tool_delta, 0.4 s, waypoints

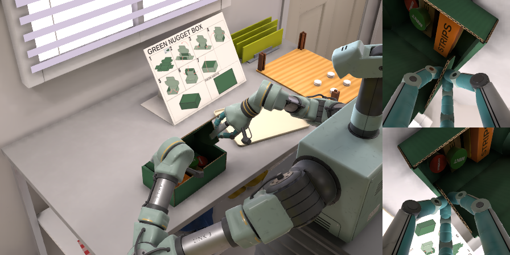R 78 1031 1245, -63 76 16, -75 -65 13, 1, tips 0 -6 145, 12 3 147, -6 2 145. L -76 1031 1092, -16 76 63, 13 65 -75, 0, tips 0 4 144, 9 -6 147, -7 -1 145. Base. Camera 1164, 0 63 78, 100 0 0

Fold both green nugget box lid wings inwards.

R501500502501501499517t500488503i502506500m492506502 L501501503499501501544t500472479i463522462m536518465 B500500500
